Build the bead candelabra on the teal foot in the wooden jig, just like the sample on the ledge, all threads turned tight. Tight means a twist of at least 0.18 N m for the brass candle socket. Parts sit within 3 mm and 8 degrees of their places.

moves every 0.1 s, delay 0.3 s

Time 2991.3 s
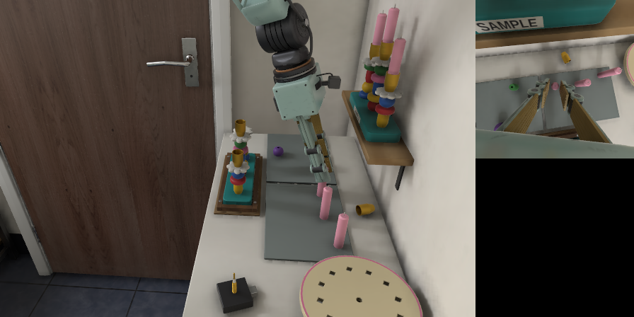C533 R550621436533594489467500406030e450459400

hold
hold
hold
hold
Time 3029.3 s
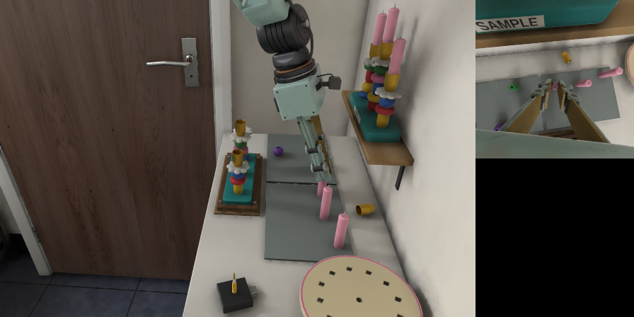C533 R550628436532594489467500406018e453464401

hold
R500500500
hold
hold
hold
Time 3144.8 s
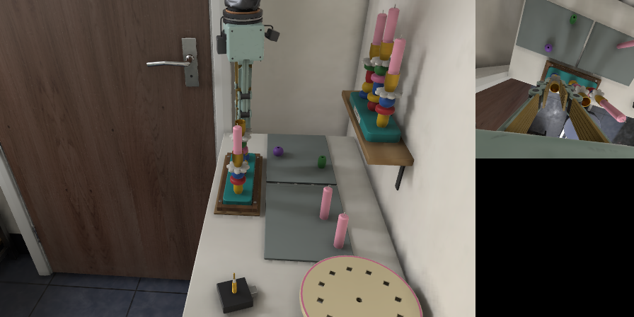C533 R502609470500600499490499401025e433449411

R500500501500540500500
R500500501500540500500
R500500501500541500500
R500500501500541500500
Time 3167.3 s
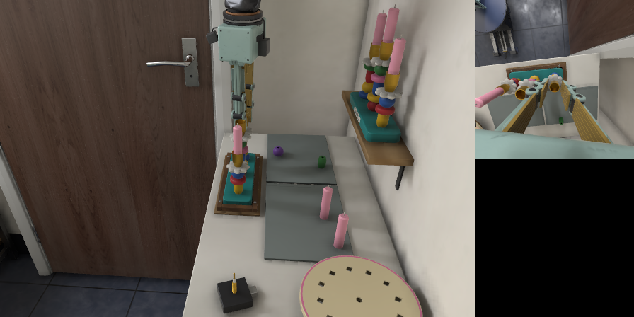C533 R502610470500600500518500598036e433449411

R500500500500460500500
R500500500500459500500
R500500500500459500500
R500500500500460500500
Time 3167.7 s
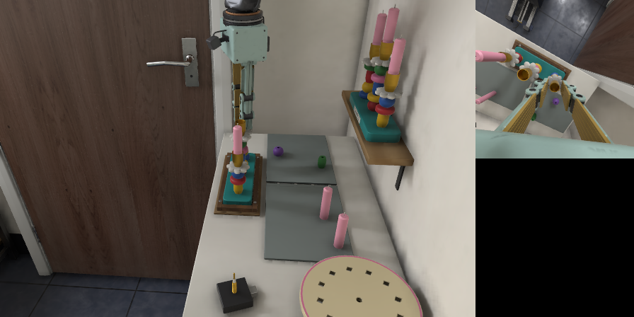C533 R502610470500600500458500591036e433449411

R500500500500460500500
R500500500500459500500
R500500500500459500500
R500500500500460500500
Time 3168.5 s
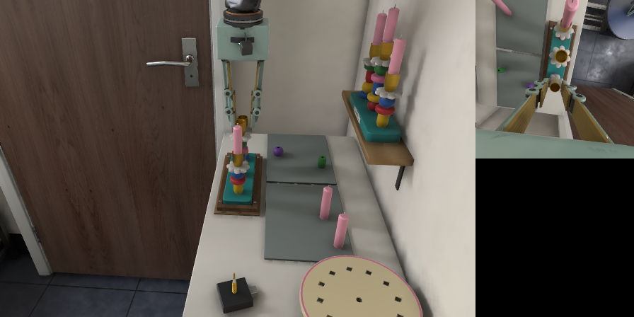C533 R502610470500600500400500491036e434449411

R500500500500459499500
R500500500500459500500
R500500500500460500500
R500500499500460500500
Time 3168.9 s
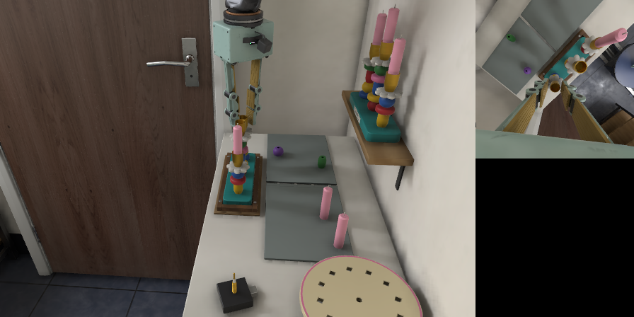C533 R502610470500600500424500435036e433449411

R500500500500459500500
R500500500500459500500
R500500500500459500500
R500499500500460500500
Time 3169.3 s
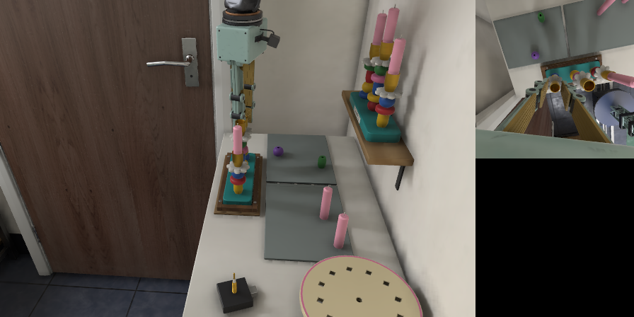C533 R502610470500600500475500403036e433449411

R500500500500465500464
R500500500500479500500
R500500500500497500500
R500500500500519500500
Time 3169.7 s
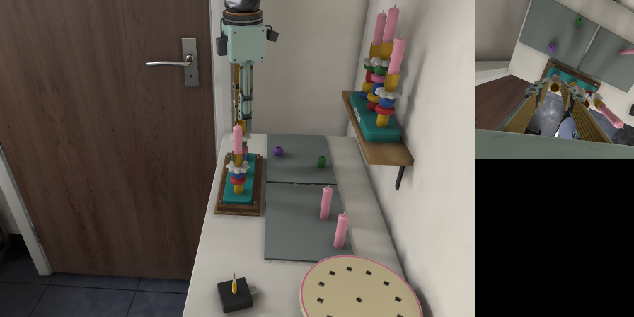C533 R502610470500600500535500406036e433449411

R500500500500535500500
R500500500500541500500
R500500500500542500500
R500500500500541500500
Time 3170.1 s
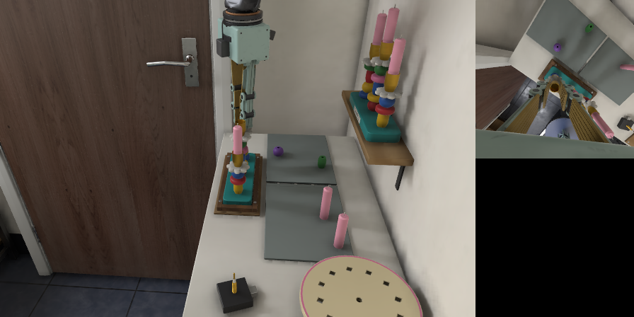C533 R502610470500600500528500404025e433449411

R500500500500541500500
R500500500500541500500
R500500500500541500500
R500500500500541500500
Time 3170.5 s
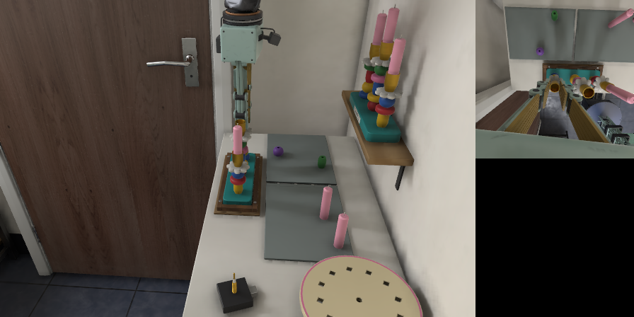C533 R502610470500600500459500409025e433449411

R500500500500541500500
R500500500500541500500
R500500500500541500500
R500500500500541500500
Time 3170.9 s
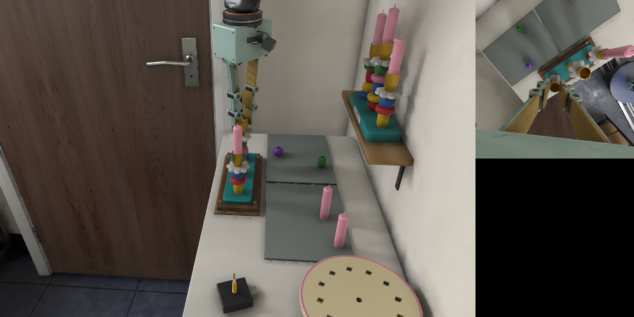C533 R502610470500600500418500443025e433449411

R500500500500541500500
R500500500500541500500
R500500500500541500500
R500500500500541500500
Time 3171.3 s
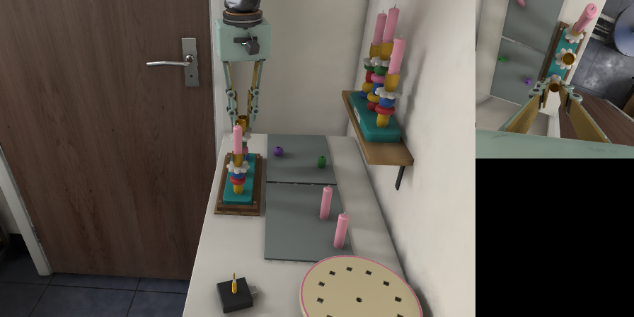C533 R502610470500600500400500501025e433449411

R500500500500542500500
R500500500500542500500
R500500500500542500500
R500500500500542500500
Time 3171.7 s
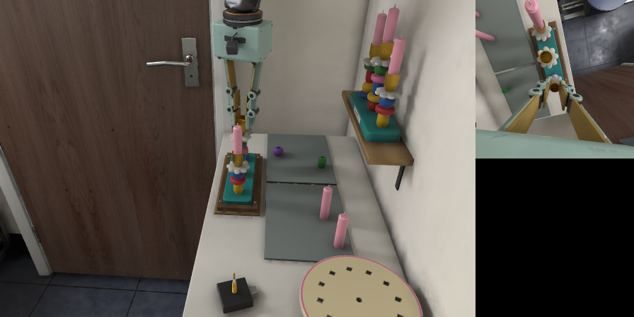C533 R502610470500600500418500558025e433449411

R501500500500542500500
R500500500500542500500
R499500499500542500500
R499500500500538500500
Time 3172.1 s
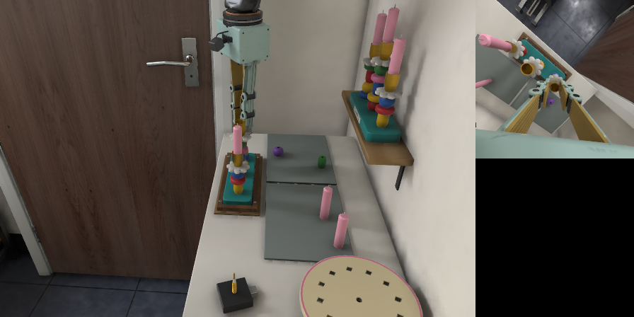C533 R502610470500600500475500597025e434449411

R499500500500526500500
R500500500500514500500
hold
hold
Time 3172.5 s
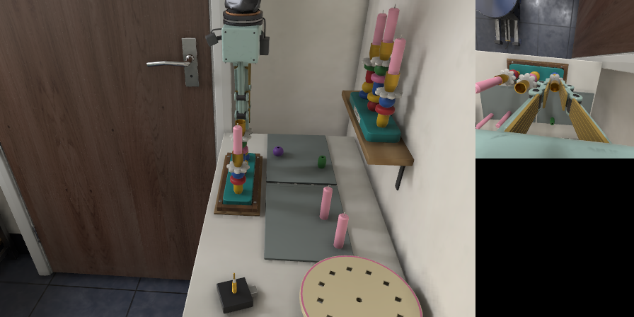C533 R502610470500600500523500597025e433449411

R501500500500502500511
hold
hold
hold
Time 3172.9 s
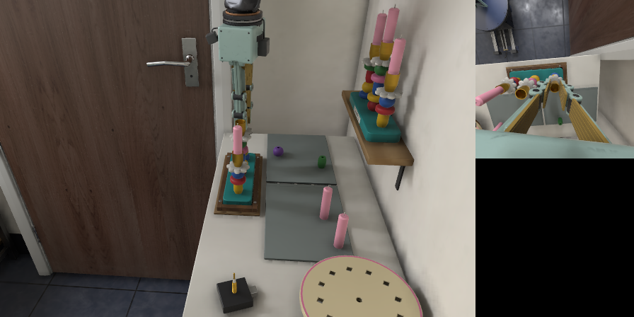C533 R502610470500600500530500595025e434449411

hold
hold
R510488496
R522477491
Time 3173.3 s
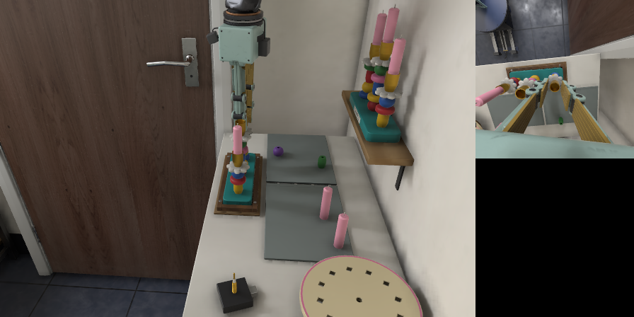C533 R502610470500600500531500595036e434449411

R531474483500499500500
R534481477500499499500
R535493467500499498500
R533503460499498497500
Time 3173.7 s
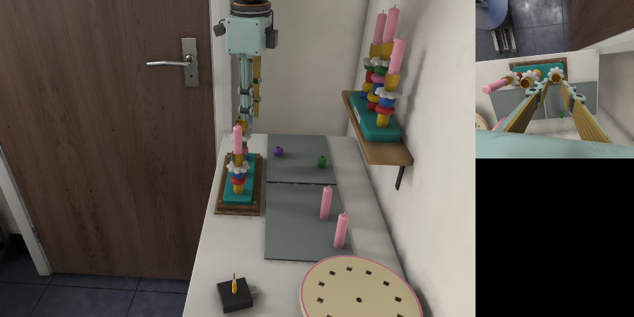C533 R510602466500600500531500595036e436448407

R532511455499497496500
R531513454499497495500
R531514452499497495500
R531515453498497495500
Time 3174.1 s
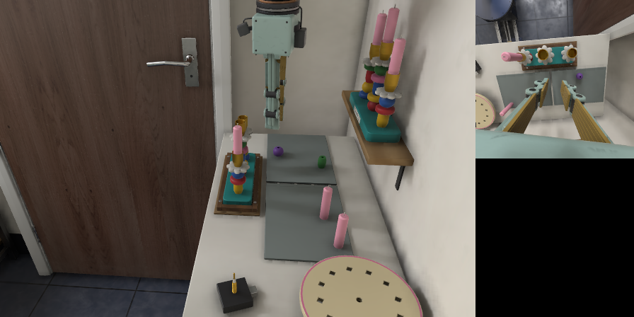C533 R524603450503600499528500596036e442448398

R531515453498497495500
R530514454498498495500
R527515459498498496500
R522515467498498496500
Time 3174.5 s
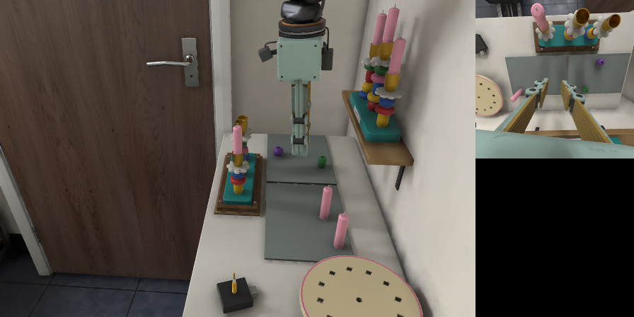C533 R538609430509600499524499597036e450450388

R513514479
R506510490
R502505498
R500502501
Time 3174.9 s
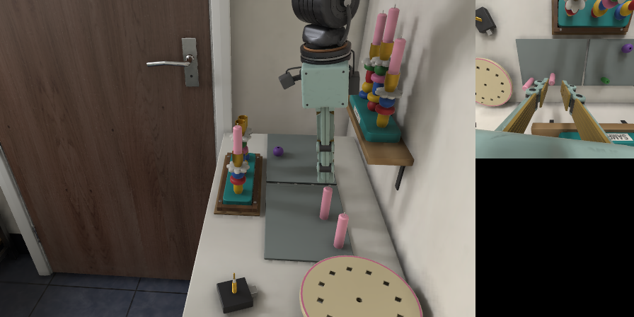C533 R548615415513599498521499598036e456453381

hold
hold
R500515500
R501529500
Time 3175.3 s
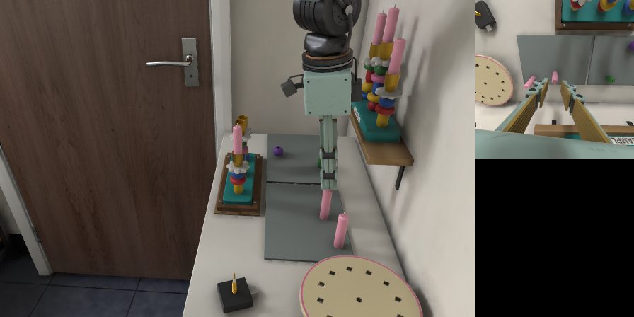C533 R548616415514599497521500598036e456454381

R501532500
R500520500
R500508500
R500504500
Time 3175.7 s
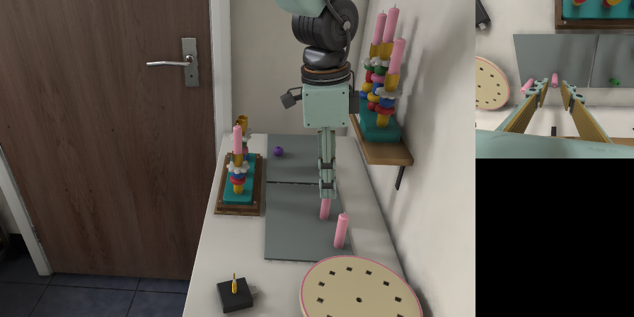C533 R548626415513599497521500598036e460459383

hold
R500499500500500500477
hold
hold
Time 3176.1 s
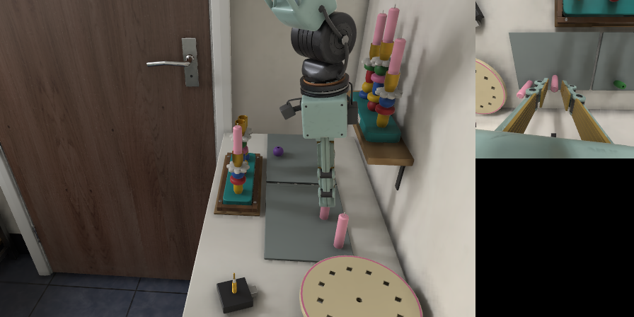C533 R548628415514599497521500598036e461461383

hold
hold
hold
R500500500500500500493
